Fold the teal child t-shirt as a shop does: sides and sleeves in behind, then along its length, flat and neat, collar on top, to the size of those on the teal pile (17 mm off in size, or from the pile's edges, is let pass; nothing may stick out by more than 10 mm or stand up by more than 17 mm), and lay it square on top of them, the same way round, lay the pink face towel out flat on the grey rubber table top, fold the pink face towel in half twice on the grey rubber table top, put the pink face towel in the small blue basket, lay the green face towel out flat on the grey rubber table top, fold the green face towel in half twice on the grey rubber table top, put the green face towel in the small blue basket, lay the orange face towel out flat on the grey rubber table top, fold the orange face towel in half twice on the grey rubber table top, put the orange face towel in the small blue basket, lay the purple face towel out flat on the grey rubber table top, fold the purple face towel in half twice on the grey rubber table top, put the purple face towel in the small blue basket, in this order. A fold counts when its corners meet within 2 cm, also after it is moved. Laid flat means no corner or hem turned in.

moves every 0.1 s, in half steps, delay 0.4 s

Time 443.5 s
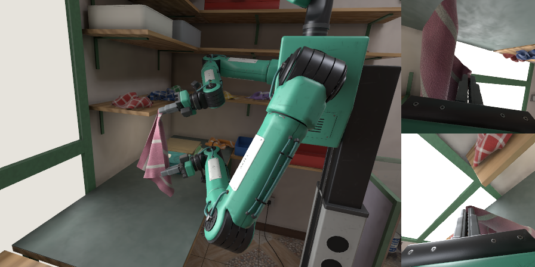C517 R468544464407534510531560574003e521496547 L470603454406534494506500400003e527592365

R504506512487508500500 L493484478474520500500
R505506514487508500500 L491484479473520498500
R507506515487510500500 L492484481473518498500
R507506515488510501500 L494482482474518500500
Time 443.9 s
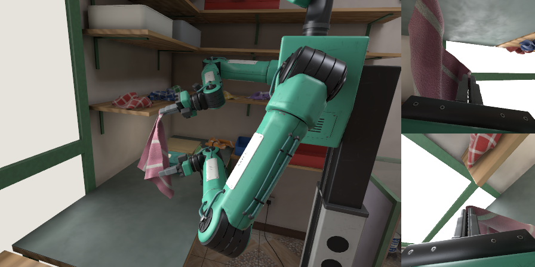C517 R468545466407535513534566567003e521500548 L469601450406534499495484401003e523588358

R505508516487510503500 L495482484474518500500
R505508516486508501500 L495480486474518500500
R507508515486508501500 L495480486474520500500e471466472
R507506515486510501500 L495480486476520501500e471462472
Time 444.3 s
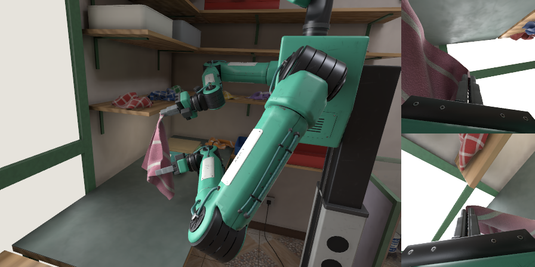C517 R469547469408537515538571559003e523503550 L467598446407536505482468407003e518582350

R505506516486510501500 L492478486474518502500
R506508518486510501500 L493476488474518502500
R506508518486510501500 L494474489475518504500
R506506518484510502500 L491472489475518504500
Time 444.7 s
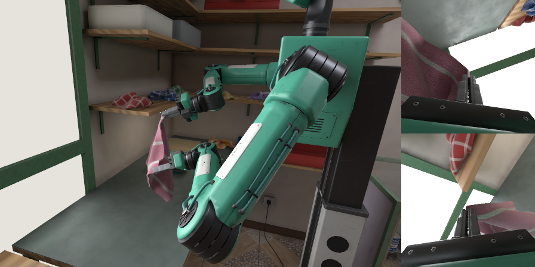C517 R470549472409538518541578547003e524508553 L465594442408538512468449420003e513576343

R508508519484508502500 L493472491474520502500
R506510521486508501500e515512519 L494472492474520502500
R507510522486510501500 L494470495475518504500
R507512522486510501500 L492470496475518504500
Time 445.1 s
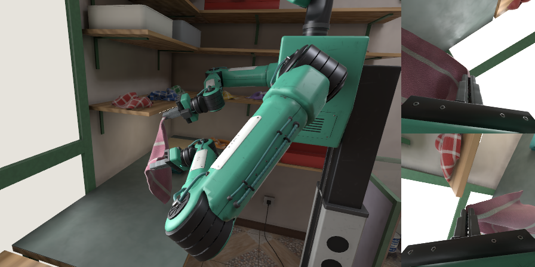C517 R470551476410539520544582535003e527512556 L463589439409538517460434437003e508568338

R507512525486510501500 L494468499474520502500
R507514528481510502500 L494466502476518501500e472458494
R508518529476512501500 L495466506476518501500
R510522535473512501500 L495462509476518501500
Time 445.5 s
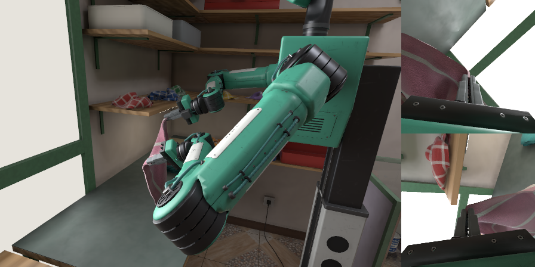C517 R471553480411541522545586524003e530516559 L461584437411540522454424454003e504560333

R509524538472512499500 L494460512476518501500
R510528543470512501500 L495458516476516501500
R510530543471512502500 L496458518476516501500
R508524537478510502500e539516530 L498464517481514502500
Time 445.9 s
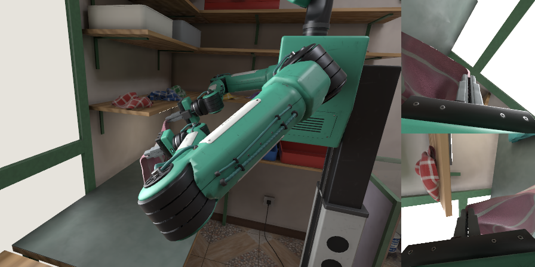C517 R472557486413544523546588505003e535521564 L459576438415544527450416479003e498552331

R507516525486506501500 L499474511487508500500
R506506511492504499500 L500486503494504499500
R504500502
R502498499500500500500 L502498499
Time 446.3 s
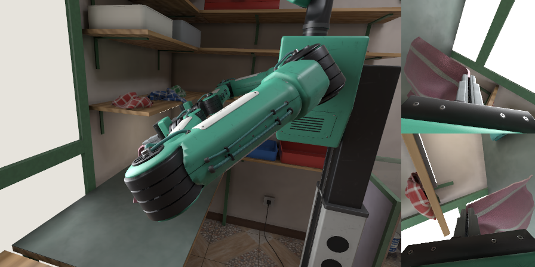C517 R473563494415548521546588484003e545528572 L458568441417548529449414499003e493545333

hold
hold
hold
hold
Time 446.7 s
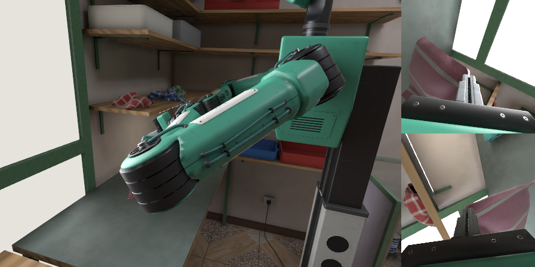C517 R474565498416550520546586477003e549529575 L457565442419550530449414505003e491543334

hold
hold
hold
hold
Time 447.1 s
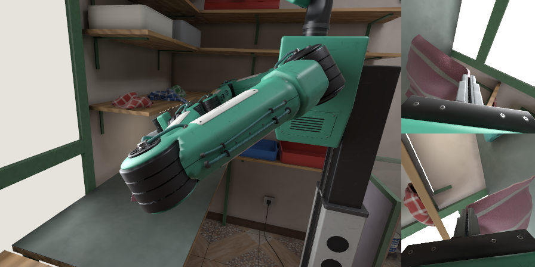C517 R474565498416550520545586477003e549529575 L457565442419550530449414505003e491543334

hold
hold
hold
hold
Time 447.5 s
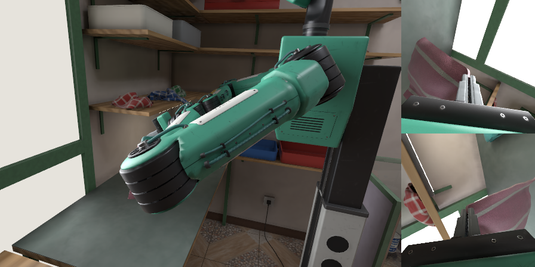C517 R474565498416550520545586477003e549529575 L457565442419550530449414505003e491543334

hold
hold
hold
hold
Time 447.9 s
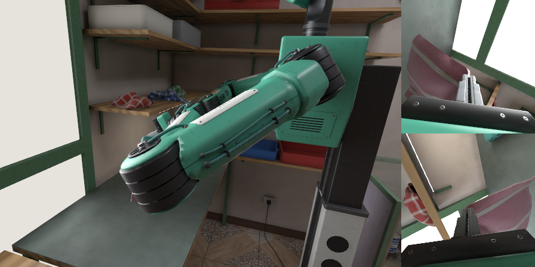C517 R474565498416550520545586477003e549529575 L457565442419550530449414505003e491543334

hold
hold
hold
hold
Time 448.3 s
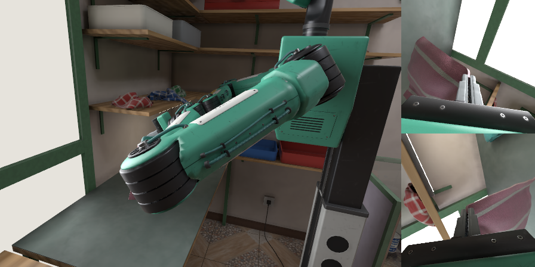C517 R474565498416550520545586477003e549529575 L457565442419550530449414505003e491543334

hold
hold
hold
hold
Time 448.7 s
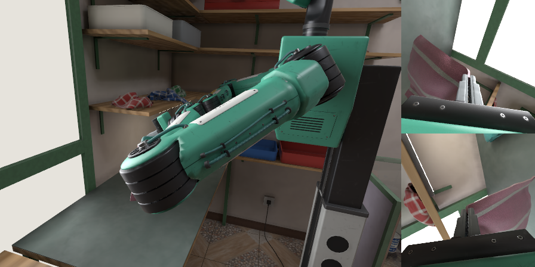C517 R474565498416550520545586477003e549529575 L457565442419550530449414505003e491543334

hold
hold
hold
hold
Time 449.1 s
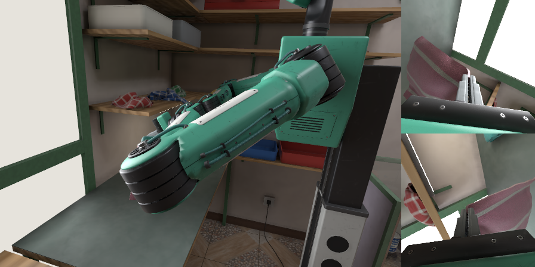C517 R474565498416550520545586477003e549529575 L457565442419550530449414505003e491543334

hold
hold
hold
hold
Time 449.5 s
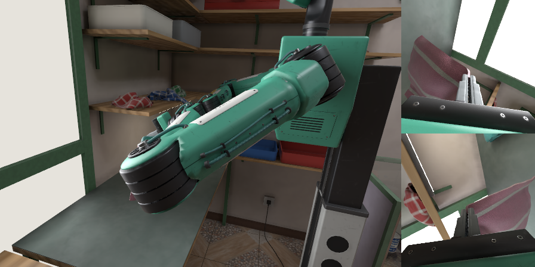C517 R474565498416550520545586477003e549529575 L457565442419550530449414505003e491543334

R492504503501500504500 L492504503500500503500
R483510508502500506500 L482510506501500507500
R471516512503500510500 L471518508501500512500
R463520514503502513500 L463520511503500513500
R461520515503502513500 L461520512504498515500e499510511
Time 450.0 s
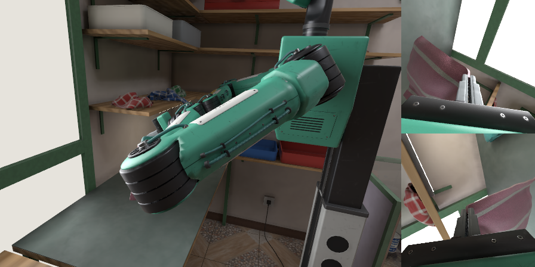C517 R474565498415549520545586477003e549529575 L457565442418550530449414505003e491543334

R461520515505500514500 L461520512505498514500
R460518514504500515500e493508491 L461518512504500515500
R460518514504502515500 L461520512503500513500
R460516514505502514500 L459518512503498513500
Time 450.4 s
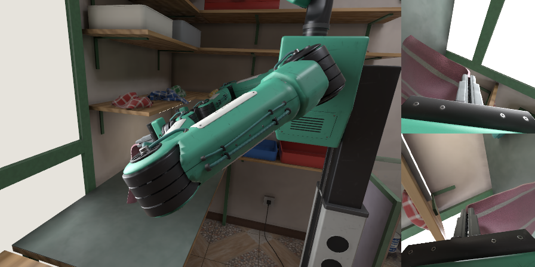C517 R466570500412542522538590479003e549532574 L450569444414542530457410504003e491545335

R460516514503502513500 L459516512504498515500
R460516514503500513500 L459516512505500514500
R461514512504500512500 L461514512504500512500
R469510509503502510500 L470510511503498510500
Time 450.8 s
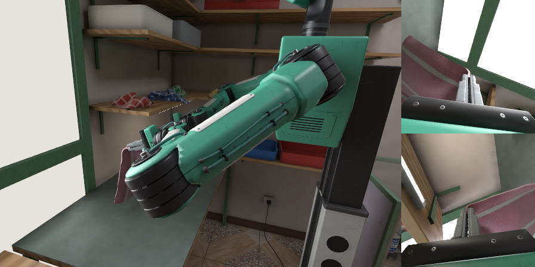C517 R458574503409533523530594481003e548534572 L441574447411534530465406501003e491548338

R481506508502502509500 L481506508502498509500e495506516
R492502503 L492502503501500504500
R500498500
hold
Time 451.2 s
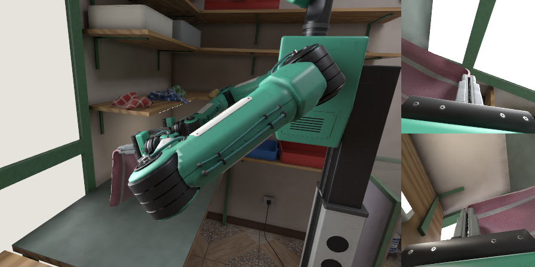C517 R447578506406523525520597484003e546538569 L431578450407523530475403497003e491551341

hold
hold
hold
hold
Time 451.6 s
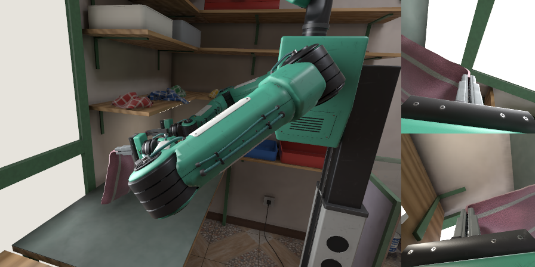C517 R445579507406521526517597484003e545539568 L429579450407521530477403497003e491552343

R512504499500500500500 L510502497500500500500
R521510494499500496500e501498502 L521510494499500496500
R531520491498498494500e502500503 L531520491499500493500
R537526489498498491500e508508504 L537526489498502491500
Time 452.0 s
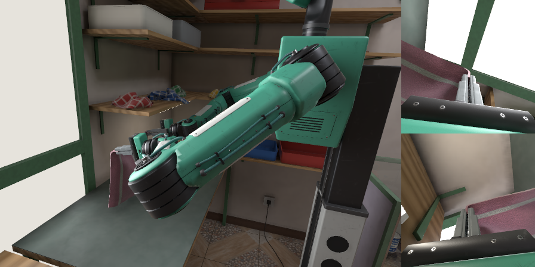C517 R445579507406521526517597484003e545539568 L428579450407521530477403497003e491552343

R540532489497500490500e511516501 L540532489498502491500
R540534489497500490500e511514501 L541532488498500491500
R543540490497498490500e511516501 L543538487497500490500
R544544488497498490500e513518500 L544542488496502488500
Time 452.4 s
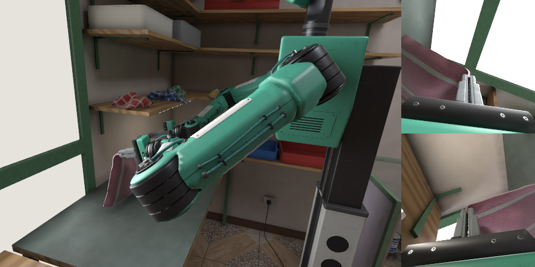C517 R449581506406524525520597484003e546539568 L432581449408524530474403497003e492553342

R546548487497500490500e512520499 L544546488496502488500
R546550487497500490500 L546550487497502490500
R545554486496498488500 L547554486497502490500
R546556487496498488500 L549554488496502488500
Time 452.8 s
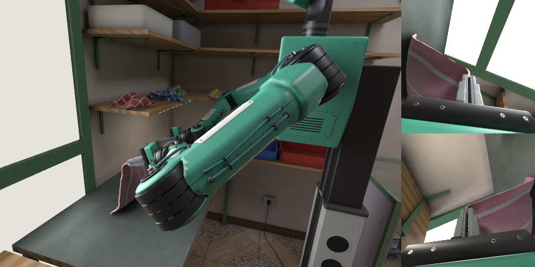C517 R459591503408533523529594482003e549542569 L442591446410532530466406499003e495555339

R547554486496498488500 L549554488496500488500e513512497
R547552486496498488500 L547554486496500488500e512512499
R547552486497500490500 L547552486497502490500e515514496
R547552486498500491500 L547552486497502490500e519516495
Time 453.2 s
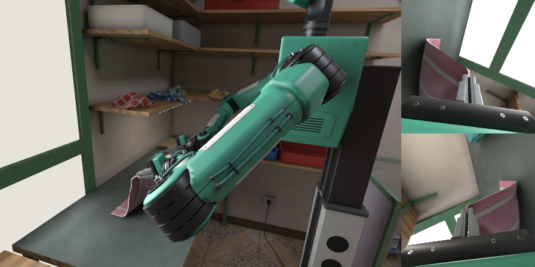C517 R468602500411541522537591479003e552548569 L451602443414540530458409502003e499558337

R549552485498500491500 L547550486498500491500e519516498
R549550488498498491500 L550550486498500491500e519518498
R549550488497498492500 L550548486497502492500e518518496
R549546488497500492500 L549546488497502492500e516516498
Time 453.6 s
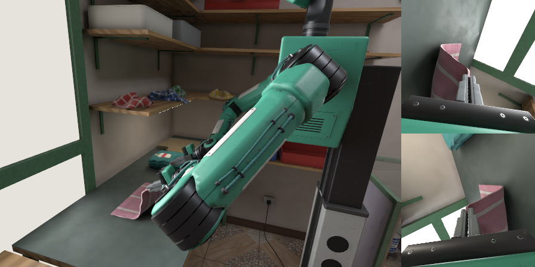C517 R478614497415548520544587478003e556553568 L461614440417548530451413505003e502561335

R547542486498500491500 L549542488498500491500e516514498
R546538484498498491500 L546536487498500491500
R546536487497498492500e511514494 L546536487497502492500
R544534488497500492500e511514494 L546532487497502492500
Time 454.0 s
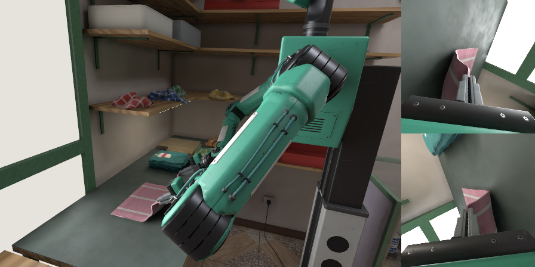C517 R487624494417553518549584477003e559559566 L470624438420553529447416507003e507565334

R541528488498500491500e511514494 L543528487498500491500
R541524488499498493500e511514494 L540524486499500493500
R540522489498498494500e512512496 L540522489498500494500
R535518490e512512496 L538518491
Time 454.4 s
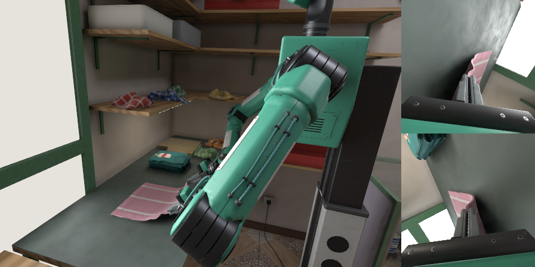C517 R497633491420558517554581476003e563563565 L480633435424558529442419508003e511568334

R529512492499500496500e508508497 L528512493498502497500
R521508494e505506496 L518508494499502496500
R510502497e502502499 L509502495
hold
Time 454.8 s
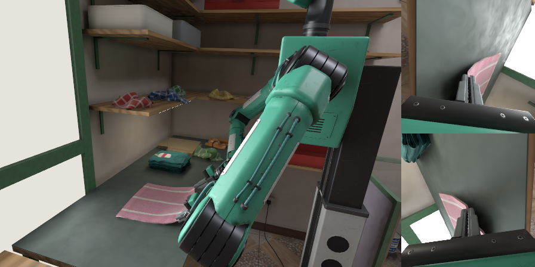C517 R507640489424563515558577475003e565566564 L490639432427562528437423510003e514570332

hold
L501498502
hold
R503500500500500500512 L503498500500500500512
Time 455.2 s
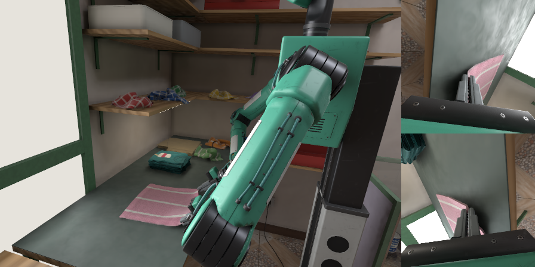C517 R510641488425564515559576475003e567568563 L493641431429564529436424510003e515570332

L503498498498498501500
R508500501498500501509 L508498497
R519498498 L518498494
R526496495499500498500 L525496490500500500504
R531492494499500496500 L530492489500500497500
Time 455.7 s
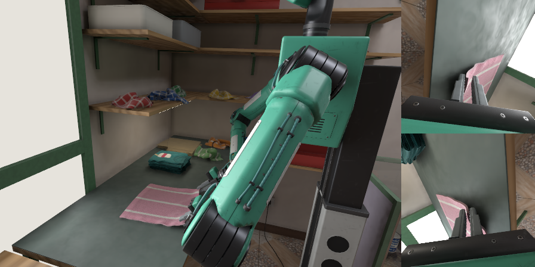C517 R510641488425564515559576475015e567568563 L493641431428564528436424510015e515571332

R531484494498500494505 L530484489498502494504
R526470495497500490500e498484514 L524470489497502490500
R516456498495498484504e489472521 L512456493495502484503
R492450506493498478500e482456529 L489448499493502478500
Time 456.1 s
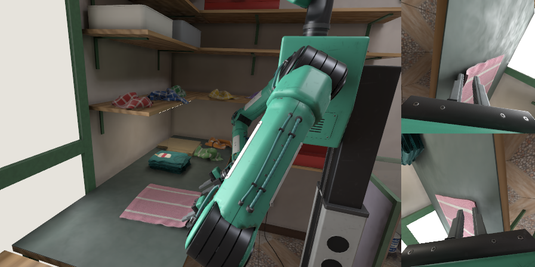C517 R513641487425564515560576474017e568568563 L496641430428564527436424510019e517571331

R471448512493498475500e475448530 L471448505493502475500
R466456511494498479500e473452524 L465456510494502479500
R472468509495498486500 L471470508496502485500
R485482504497500492500 L485482504
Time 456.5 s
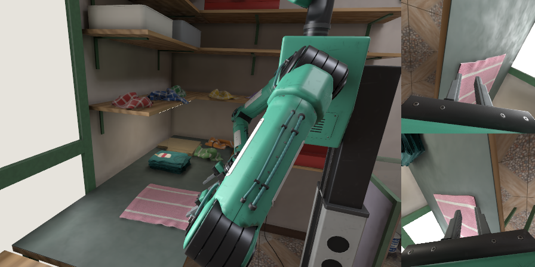C517 R519635486430570513566570473026e569565567 L501635428434570527430429513026e516568328

R498492501 L498492501499500498503
hold
hold
hold
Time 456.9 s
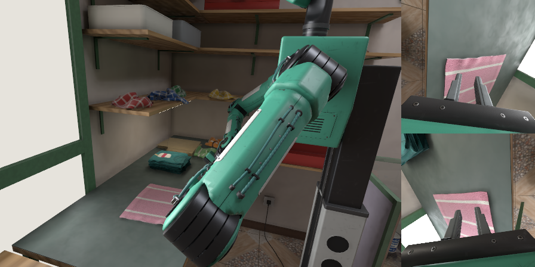C517 R512625489442581508576557471026e564556572 L494625429447581524420442517026e509560327

hold
hold
hold
hold
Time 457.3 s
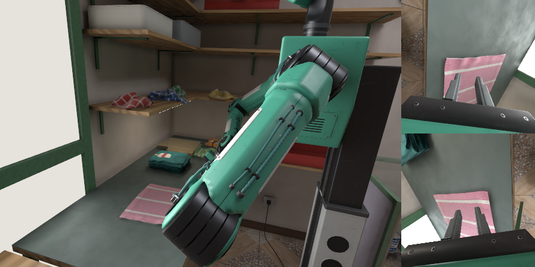C517 R512625489443582508577557470026e563555572 L494625429447581524420443517029e508560327

hold
L500500500
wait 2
R498498501 L500498500
R479500506499498496500 L482496504498500494500
R455502510497496490503 L461494508497500487500
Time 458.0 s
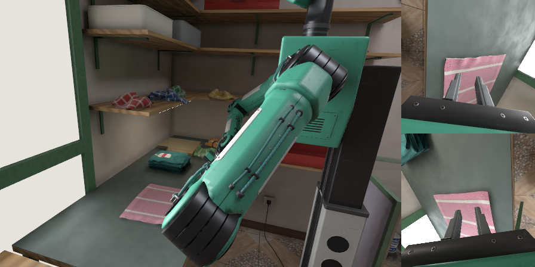C517 R512625489443581508577557470026e563555572 L494625429447581524420443517029e508560327

R431502516495496481500 L437494514496500482500e461470515
R418502518494496476500 L424494516494498479500e454466523
R414502519493494478500 L421494516493498478500
R418502518493494478500 L424496516493500475500
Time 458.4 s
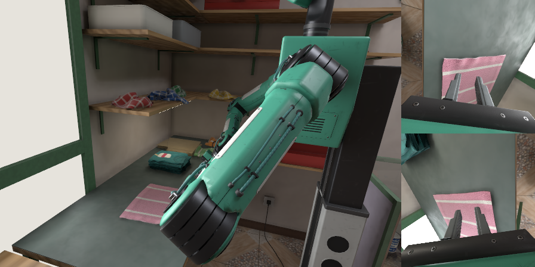C517 R509626490445583507578555471028e563554572 L491625430450583523418445518029e507559327

R425504518493496475500e450464481 L428498515493500475500
R428504518493496475500e450468475 L431498516494498476500
R431504516493496478500e455478472 L433500514496498478500
R433506514494498479500 L437504516496500478500
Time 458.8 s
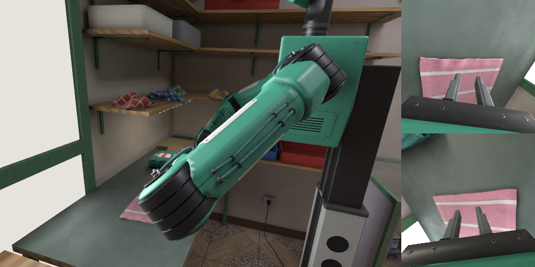C517 R490627494459591501587540472029e554546571 L474624433463591519410460519029e498553332

R435510515492500481500 L438512515496500478500
R440514514492500481500 L440518514495500481500
R443520514495500481500 L443524514495500481500
R445522515495500481500 L445528515495500481500
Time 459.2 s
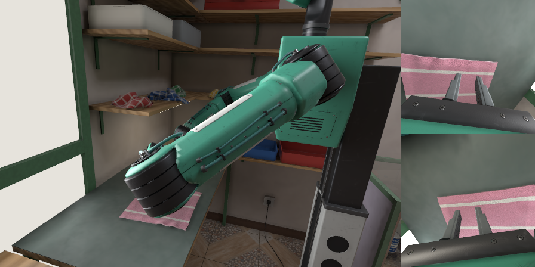C517 R474629497476597496594522473029e544540567 L459625436480597515405478520029e491549339

R449524512495500481500 L447532513495500481500
R453526511495500481500 L450536511495500481500
R465520510496500485500 L463530508496500485500
R479512506498500491500 L476520506498500491500
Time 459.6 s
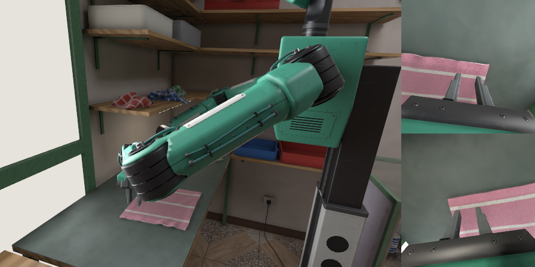C517 R461632500489599492596508473029e536540557 L447629439494599512402492521029e486549351

R492506503499500496500 L490508503499500496500
hold
hold
hold
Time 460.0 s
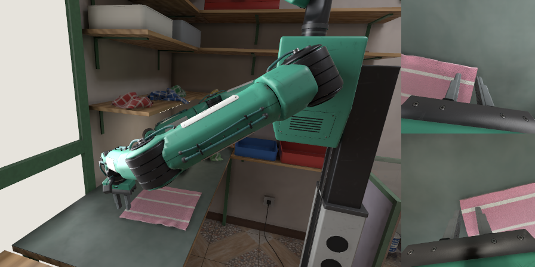C517 R450638502504599488596492473029e528545541 L435637442510599509403508521029e483551365

R502510503 L503512500498500501500
R502522503 L501524502
R504528502501502502500 L501528502
R503524500 L502526499500500503500
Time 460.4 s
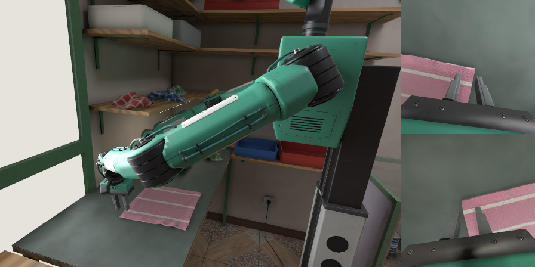C517 R449639503506599487596491473029e527546538 L434637442511599509403509521029e483552368

R504514502 L503514500
L503502500
hold
R503498500
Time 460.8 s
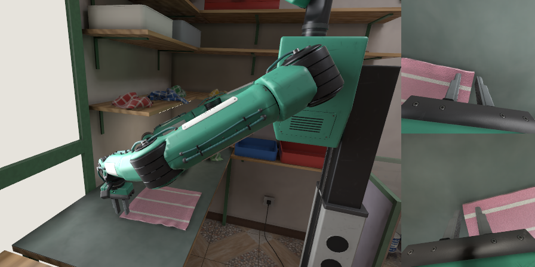C517 R449644503505599488596492472029e527548535 L434643443511599508403509521029e483554371

hold
hold
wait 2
L503496500
hold
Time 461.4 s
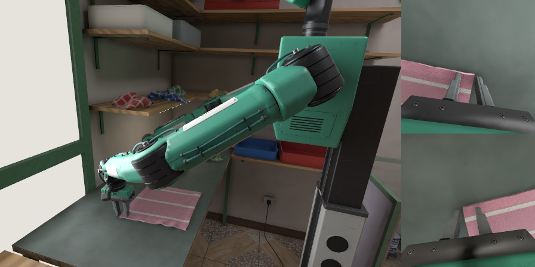C517 R449645503505599488596492472029e527549534 L434644443510599508403508521029e484555371

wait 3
R504500499 L503500500
R504502499 L503502500
R504504499 L503504500
R503504500 L503504500
R503504500 L503504500
R504502499 L503504500
R504502499 L503504500
